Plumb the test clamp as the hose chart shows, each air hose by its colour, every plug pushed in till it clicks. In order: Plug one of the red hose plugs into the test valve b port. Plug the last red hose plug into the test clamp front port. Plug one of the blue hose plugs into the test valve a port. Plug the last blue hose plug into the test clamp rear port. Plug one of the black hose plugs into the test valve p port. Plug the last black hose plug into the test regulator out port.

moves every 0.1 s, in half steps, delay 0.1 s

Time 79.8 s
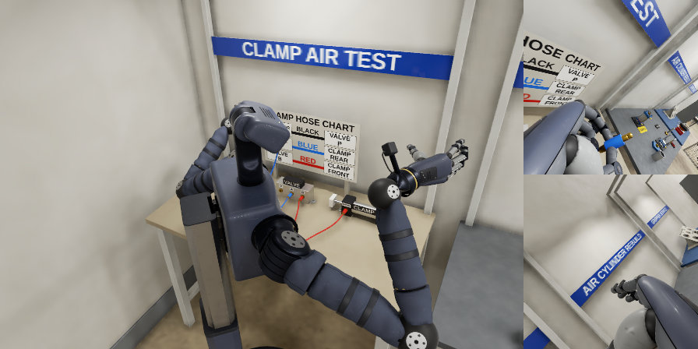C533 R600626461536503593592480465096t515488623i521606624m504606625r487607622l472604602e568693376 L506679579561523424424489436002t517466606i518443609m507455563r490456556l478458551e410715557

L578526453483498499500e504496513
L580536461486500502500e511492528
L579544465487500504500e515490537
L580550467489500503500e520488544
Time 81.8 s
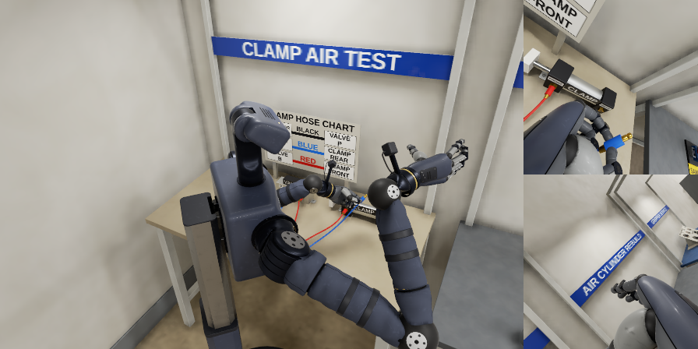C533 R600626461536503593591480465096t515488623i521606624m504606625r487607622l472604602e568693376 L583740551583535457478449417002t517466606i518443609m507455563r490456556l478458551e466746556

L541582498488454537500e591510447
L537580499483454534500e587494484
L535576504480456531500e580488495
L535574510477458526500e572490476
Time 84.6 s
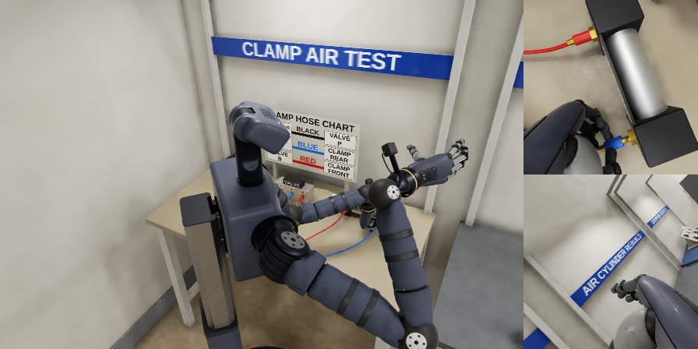C533 R600626461536503593592480465096t515488623i521606624m504606625r487607622l472604602e568693376 L605781563573568494563429468002t516466606i519442609m507455563r490456556l478458551e510741541

L505498509502502499500t503484491i502516490
L508498514505506496500i501517489
L510496518
L508498520t504484491
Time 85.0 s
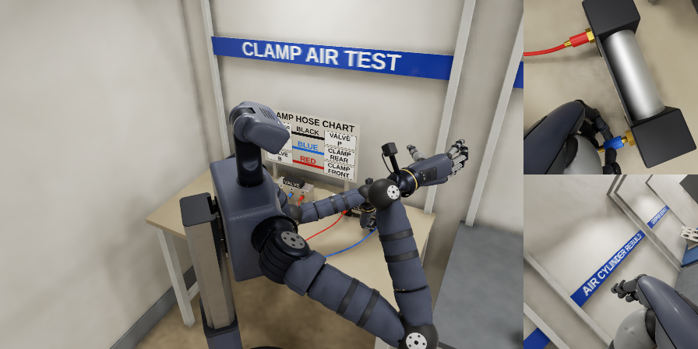C533 R600626461536503593592480465096t515488623i521606624m504606625r487607622l472604602e568693376 L606780564573568493562429466002t516466606i518443608m507455563r490456556l478458551e510741541

L510496526502500499500
L513496528
L512498526
hold
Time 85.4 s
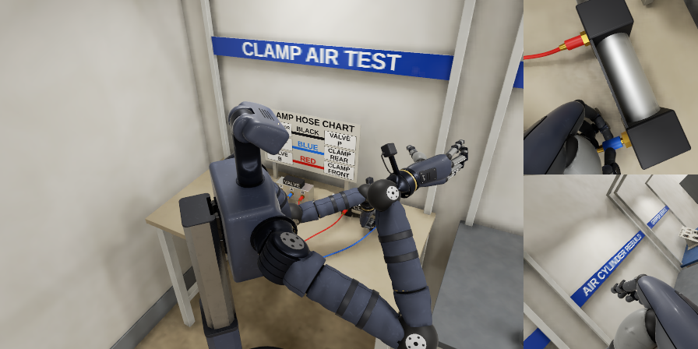C533 R599626460536503593591480465096t515488623i521606624m504606625r487607622l472604602e568693376 L607780565573568493562430465002t515466606i519443609m507455563r490456556l478458551e511741542

hold
hold
L506496521500504500500
L507496523
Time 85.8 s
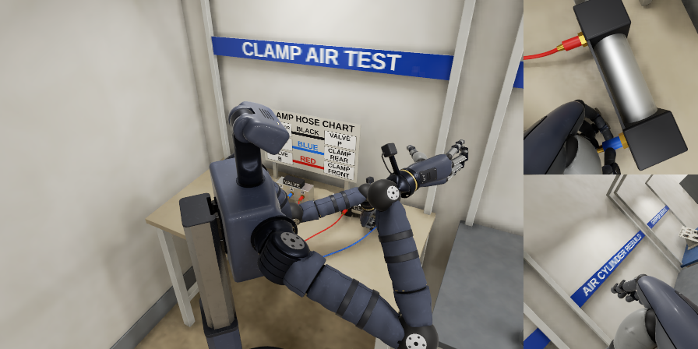C533 R600626460536503593591480465096t515488623i521606624m504606625r487607622l472604602e568693376 L607780565573568493562430465002t515466606i519443608m507455563r490456556l478458551e511741543

L511498522503498497500
L513500521505494496500
hold
L509498522500500500500
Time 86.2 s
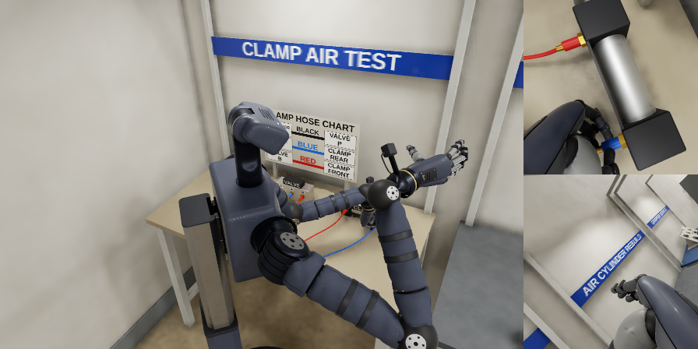C533 R599626460536503593591480465096t515488623i521606624m504606625r487607622l472604602e568693376 L607780566574567494562430464002t514465606i519443609m507455563r490456556l478458551e511740543

hold
hold
hold
L507498523500502500500
L507496523500504500500
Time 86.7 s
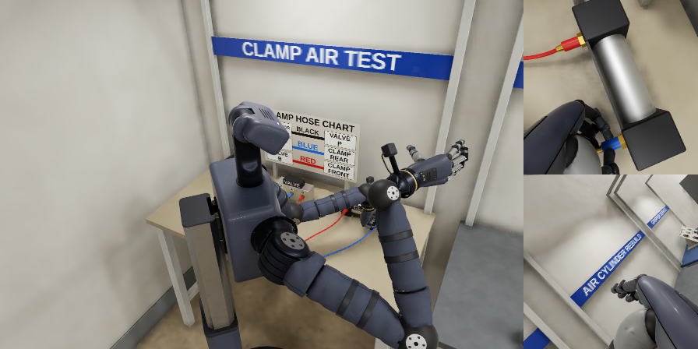C533 R599626460536503593591480465096t515488623i521606624m504606625r487607622l472604602e568693376 L607780566573568493562430465002t514465606i519443609m507455563r490456556l478458551e511740543

L509498522501500498500
L513502521505494496500
L511500522503496497500
L509498524500500500500
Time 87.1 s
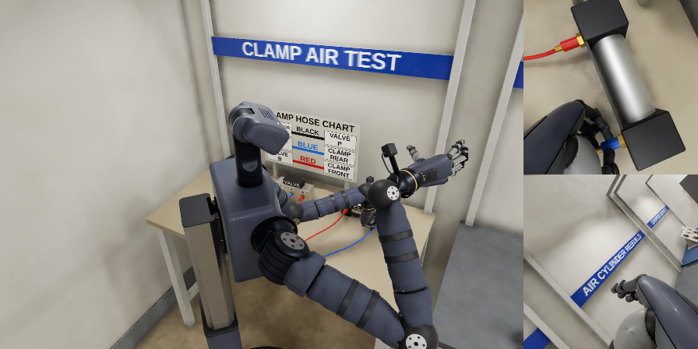C533 R599626460536503593591480465096t515488623i521606624m504606625r487607622l472604602e568693376 L607780566574567494561430465002t514465605i519443608m507455563r490456556l478458551e511740543

L509498524500502500500
hold
hold
L507498523500502500500
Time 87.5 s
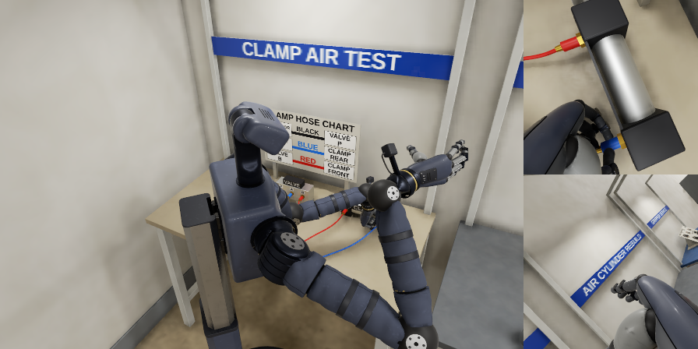C533 R599626460536503593591480465096t515488623i521606624m504606625r487607622l472604602e568693376 L607780566573568493561430464002t513465605i519443609m507455563r490456556l478458551e511740543

L507496523498504501500
L509498522502498499500
L513502521505494496500
L511500522
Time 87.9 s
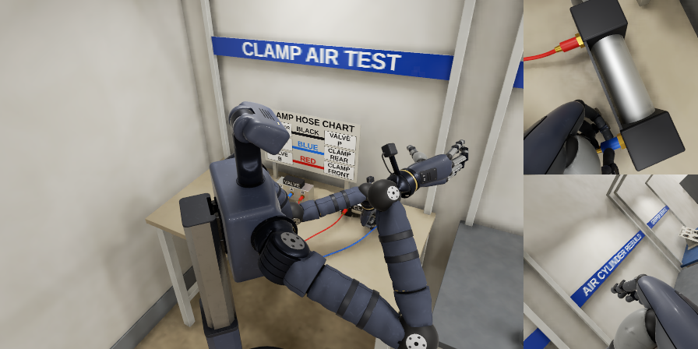C533 R600626460536503593591480465096t515488623i521606624m504606625r487607622l472604602e568693376 L607780566573568493562430465002t513465605i519443609m507455563r490456556l478458551e511740543

L509498524500502500500
hold
hold
hold
